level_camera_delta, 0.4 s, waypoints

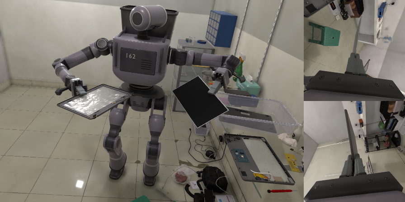R -282 507 1004, 54 -6 -84, 6 100 -3, 10. L 325 435 1000, -53 57 -63, -44 -82 -37, 3. Camera 645, 4 45 89, 100 -9 0

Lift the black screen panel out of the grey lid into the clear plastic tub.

R472475488500505501490 L594489532501466494497
